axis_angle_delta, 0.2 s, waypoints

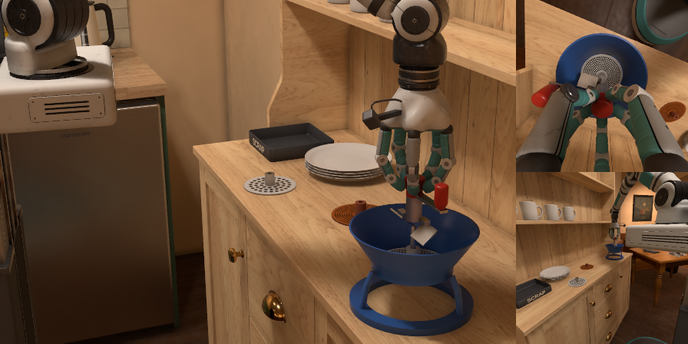R 605 -358 211, 0 0 -100, 44 90 0, 25, tips 0 -21 146, 20 -6 146, 12 17 146, -12 16 146, -19 -6 146. Base. Camera 162 -1490 666, 16 93 -34, 98 -18 -3

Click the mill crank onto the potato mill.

position: 0.0 0.0 -0.1; gripper: 1.0; thumb: 0.0 2.0 -1.2; index: -2.9 0.8 -1.9; middle: -1.5 -2.3 -1.7; ring: 1.7 -2.3 -1.8; little: 2.8 0.8 -1.8
base: 0.0 0.0 0.0
